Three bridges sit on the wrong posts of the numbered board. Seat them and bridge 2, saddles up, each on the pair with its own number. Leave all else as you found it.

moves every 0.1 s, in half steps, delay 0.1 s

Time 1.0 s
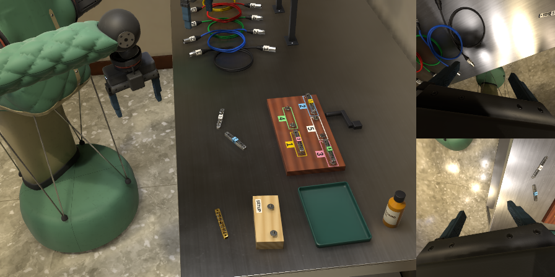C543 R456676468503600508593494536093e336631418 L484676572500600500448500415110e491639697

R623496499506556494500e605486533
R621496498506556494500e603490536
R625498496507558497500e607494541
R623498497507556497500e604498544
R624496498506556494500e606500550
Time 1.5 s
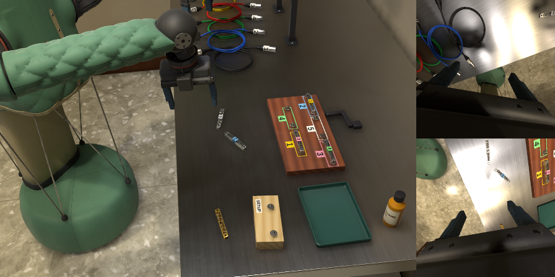C543 R490676467510599511599492485093e362627429 L485676573500600500448500415110e491639697

R621496496506556494500e605504554
R622500494507556497500e609512559
R624506495507556497500e612516566
R621516496506556494500e611522568
R621526496506558494500e612532573
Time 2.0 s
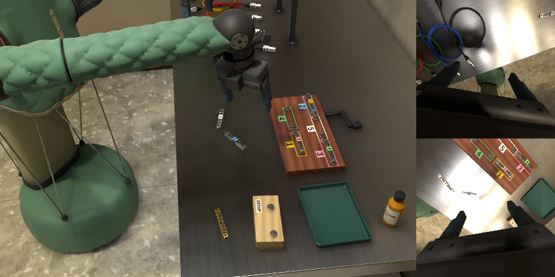C543 R523678466517598510578493438093e387628444 L485676573500600500448500415110e491639697

R617534494508558495500
R612544495507558497500 L496496500
R609554493505558496500
R605560495505556496500
R593558495505552496500
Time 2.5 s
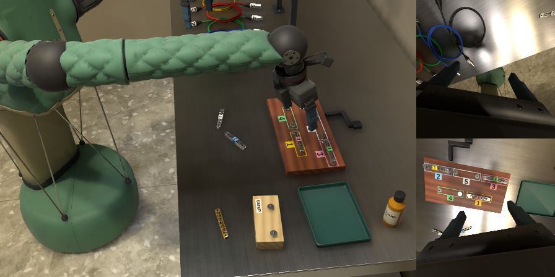C543 R553691465523597506537497407093e413640464 L485676573500600500448500415110e491638697

R580552496505546496500
R561542496502538497500
R537528497502524497500
R517512496499514497500
hold
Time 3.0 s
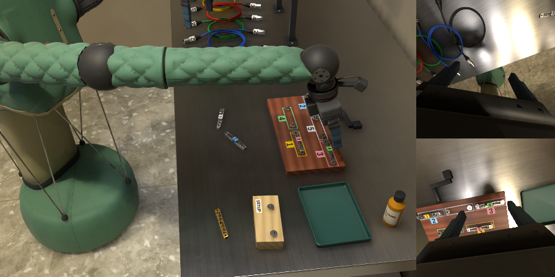C543 R569702464525597502509500400093e428653481 L485676573500600500448500415110e491638697

hold
hold
hold
R491508499
R490518496
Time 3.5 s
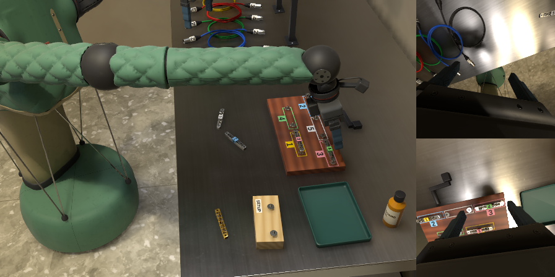C543 R569702464525597502508500400093e428653481 L485676573500600500448500415110e491638697

R488534493
R488542493
R490540494
R494532498
R493522500
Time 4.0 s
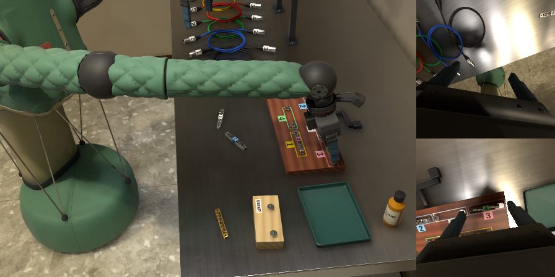C543 R568713462525597502508500400093e427657477 L484676573500600500448500415110e491638697

R493516500
hold
R494500501
R494496501501500498460
R494496501500500500460
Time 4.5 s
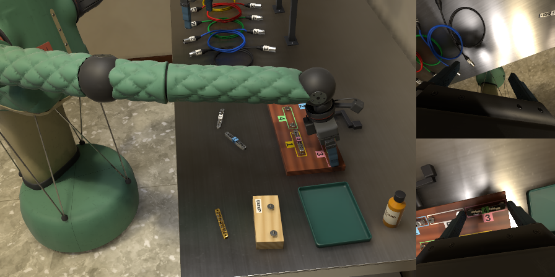C543 R568715463526597502508500400092e427658476 L484676573500600500448500415110e491638697

R494496498500500500460
R494496501500500500490
R494496501500500500490
R494492501500500500490
R493486500
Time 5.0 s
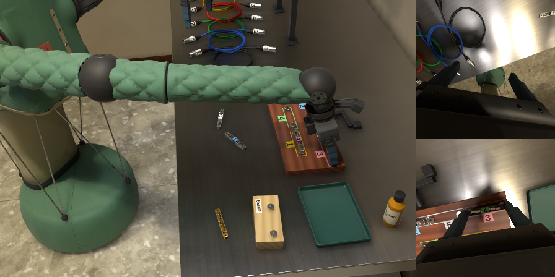C543 R568715462525597502508500400084e427658477 L484676573500600500448500415110e491638697

R493476500
R493470500
R493470500
R493474500
hold
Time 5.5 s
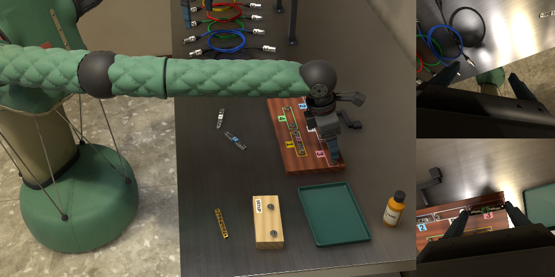C543 R568709462525597502508500400084e427655478 L484676573500600500448500415110e491638697

R494494501
hold
hold
R487496513
R479496529
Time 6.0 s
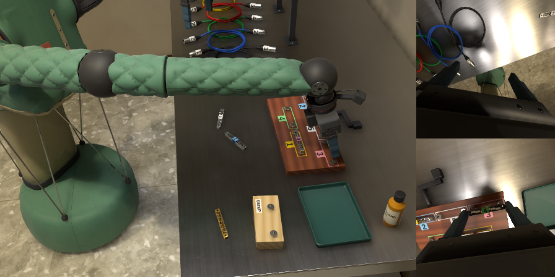C543 R568709464525597502508500400084e426654477 L485676573500600500448500415110e491638697

R465494551e482476484
R455494576
R447494587
R445496595
R444496597
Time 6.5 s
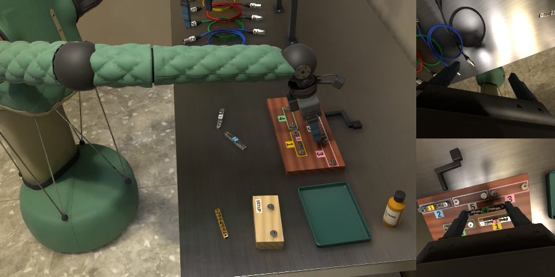C543 R557709483526597501508499400084e416641467 L484676573500600500448500415110e491638697

R446498589
R458506570
R469512549
R481516526
R493512507501500498500
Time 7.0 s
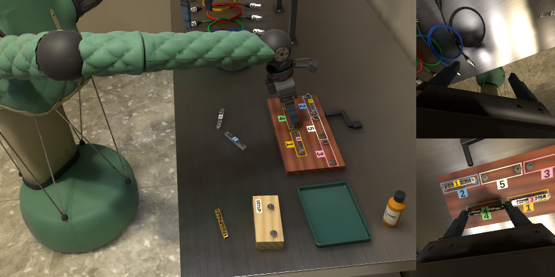C543 R547711499525597502508500400084e412634465 L484676573500600500448500415110e491638697

hold
hold
hold
hold
hold
R496496500
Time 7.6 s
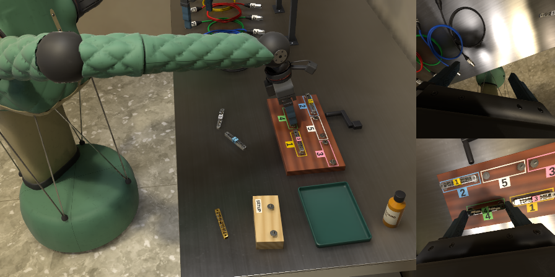C543 R547712499526597502508500400084e412635465 L484676573500600500448500415110e491638697

R493494500
hold
hold
hold
R500498500
R500500500
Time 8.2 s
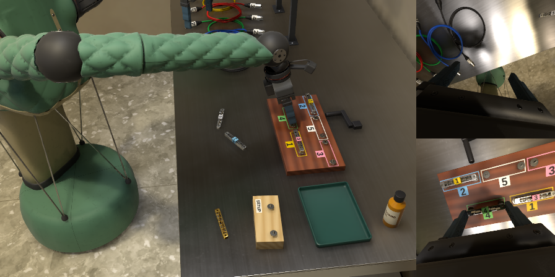C543 R547712499526597502508500400084e412635465 L484676573500600500448500415110e491638697

R500500500
hold
R498498499
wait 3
R497498501
R497500501
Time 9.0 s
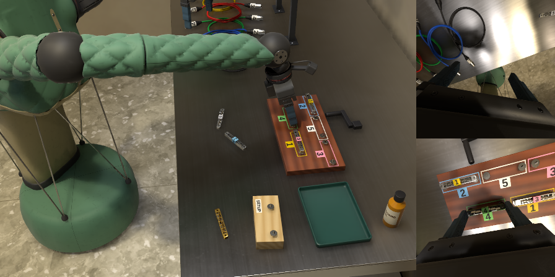C543 R548713499526597502508500400084e412635465 L484676573500600500448500415110e491638697

hold
R497500498
R497502498
R496504500
R497502501
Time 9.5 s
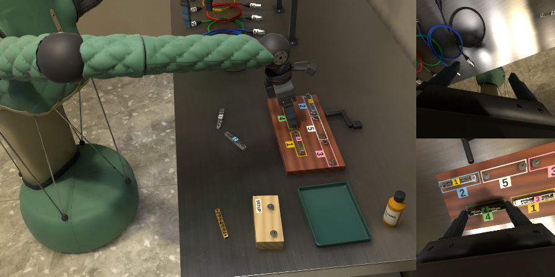C543 R548714499526597502508500400084e412636465 L484676573500600500448500415110e491638697

hold
hold
R497498501500500500510
hold
hold
hold
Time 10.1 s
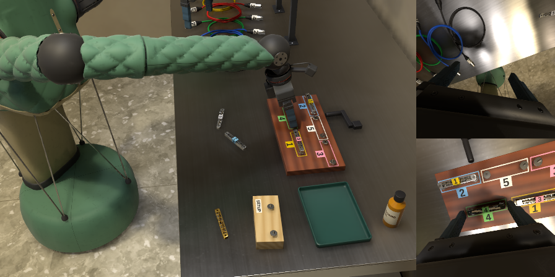C543 R548714500526597502508500400093e412636465 L485676573500600500448500415110e491638697

R497490498
R497478498
R499464487e510502511
R499452468
R500456441
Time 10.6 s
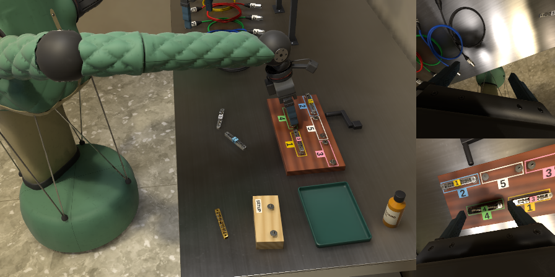C543 R548708497526597502508500400093e411633465 L484676573500600500448500415110e491638697

R503474417
R504492408
R503498409
R500502432
R499506457
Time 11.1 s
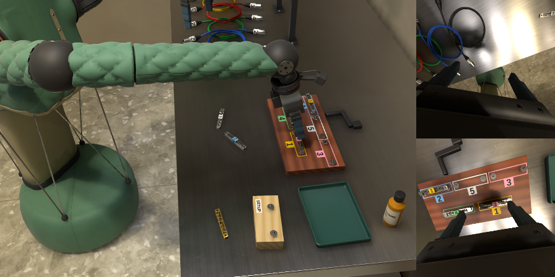C543 R549706475526597502508500400093e408638459 L485676572500600500448500415110e491638697

R498506480
hold
R497498498
hold
hold
R498508499
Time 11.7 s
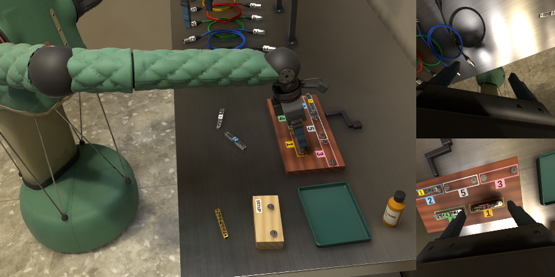C543 R549707473526597502508500400093e408639458 L484676573500600500448500415110e491638697

R498518499
R498526499
R498524499
R498520499
R497516501
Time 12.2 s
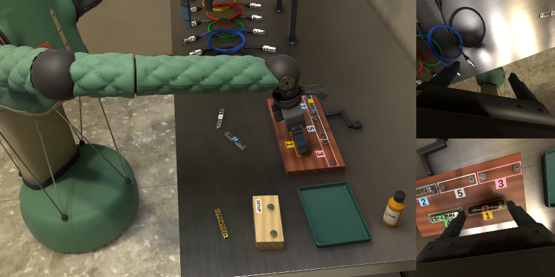C543 R550713472526597502508500400093e409642458 L485676573500600500448500415110e491638697

R497508501
hold
hold
R496496500500500500460
R496496500500500500460
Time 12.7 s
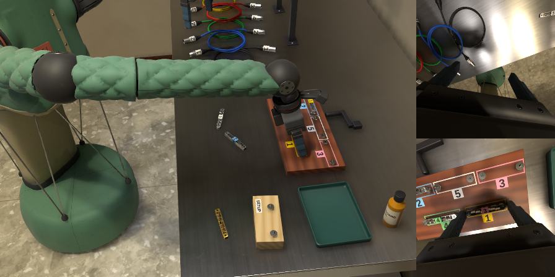C543 R550715472526597502508500400092e409643458 L484676573500600500448500415110e491638697

R497496498500500500460
R498496499500500500490
R498494499500500500490
R496490500500500500490e516510515
R496482500
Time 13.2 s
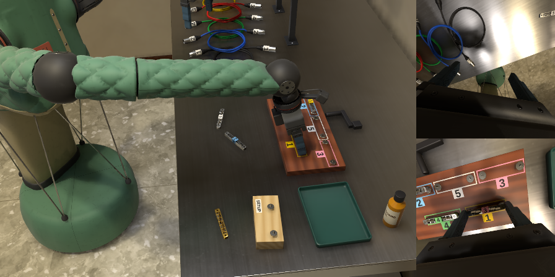C543 R550715472526597502508500400084e410642458 L485676573500600500448500415110e491638697

R496472500
R497468501
R498470499
R498480499
hold
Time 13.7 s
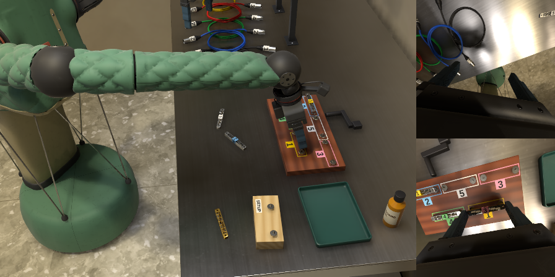C543 R550709472526597502508500400084e409639459 L484676573500600500448500415110e491638697

hold
R505496496
R516496489
R534496479
R550496470
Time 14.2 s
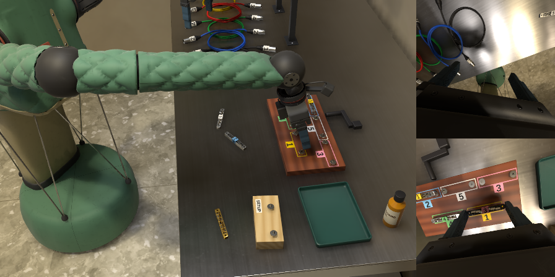C543 R554709470525597502508500400084e413643462 L484676573500600500448500415110e491638697

R560496465
R557500465
R539506475
R518512486
R503512492
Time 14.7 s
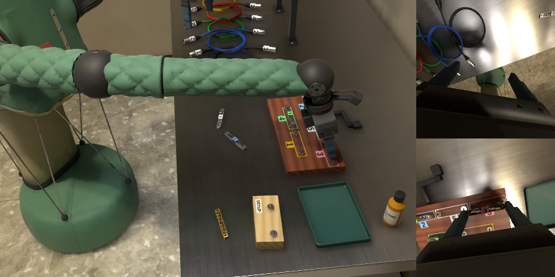C543 R567710463525597502508500400084e426655476 L485676573500600500448500415110e491638697

R497508498
R496502500
hold
R494498501
hold
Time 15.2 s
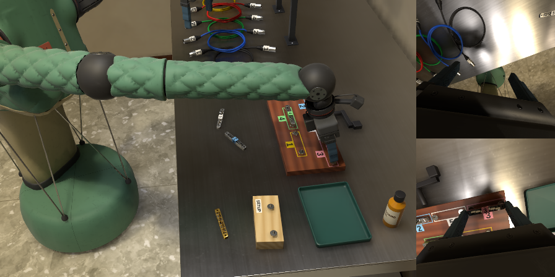C543 R568712463525597502508500400084e426656476 L485676573500600500448500415110e491638697

hold
R496498500
R497500501
R497502501
R496502500
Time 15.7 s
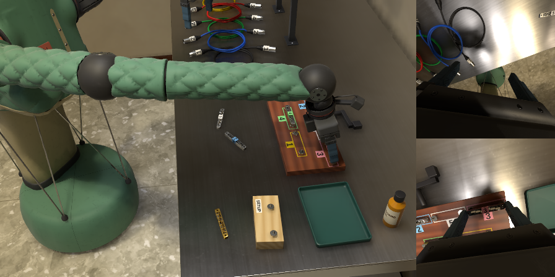C543 R568713462525597502508500400084e427657477 L484676573500600500448500415110e491638697

hold
R493498500
R493502500
R493504500
hold
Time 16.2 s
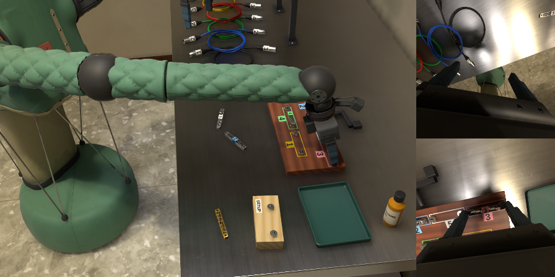C543 R568714462526597502508500400084e427657477 L484676573500600500448500415110e491638697

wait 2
R494496501
R494498501
R493500500
R494502498
hold
